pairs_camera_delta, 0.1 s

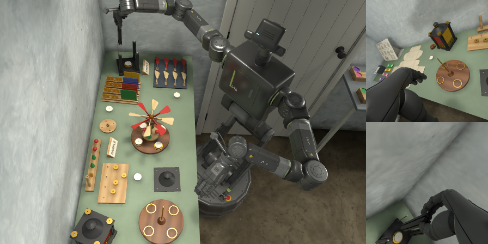R -349 -533 1787, -10 58 81, -41 -77 49, 13, tips 15 34 125, 24 62 125, 6 61 126, -10 42 56, -22 42 51. L 100 250 1350, -10 58 81, 73 -51 45, 96, tips 15 12 123, 21 -106 124, 4 -106 125, -13 -107 122, -28 -104 102. Base. Camera 1521, 10 -57 -81

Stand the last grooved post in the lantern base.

R: position x=+1 y=+2 z=-4 rotation rx=+0.2 ry=+0.0 rz=+0.0 grip=-12 thumb thumb_x=+2 thumb_y=+18 thumb_z=-7 index index_x=-1 index_y=-8 index_z=-3 middle middle_x=-1 middle_y=-10 middle_z=-4 ring ring_x=+0 ring_y=+0 ring_z=+0 little little_x=+1 little_y=-1 little_z=+0 | L: position x=+1 y=+3 z=-1 rotation rx=+0.1 ry=+0.0 rz=+0.0 | base forward=-21 left=-23 turn_left=+0.1
